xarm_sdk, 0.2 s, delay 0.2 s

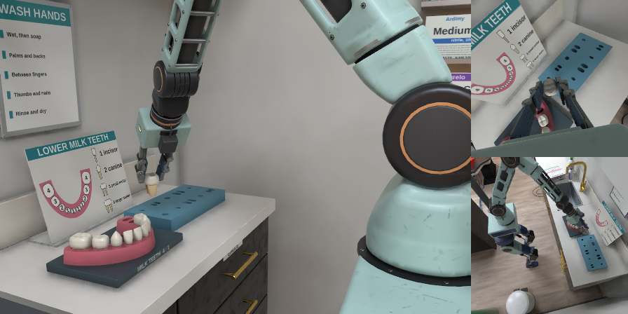R 600 -263 1000, 51 -39 -77, -61 -79 -1, 33. Base. Camera 47 504 1232, 40 -89 -21, -91 -41 -1
arm.set_servo_cartesian([600.1, -262.6, 1000.5, -179.4, -40.0, -38.3])
arm.set_gripper_position(200)
base.move(0.0, 0.0, 0.0)

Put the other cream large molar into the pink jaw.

arm.set_servo_cartesian([606.1, -216.1, 999.6, -178.8, -40.3, -21.1])
arm.set_gripper_position(148)
base.move(0.0, 0.1, 0.0)
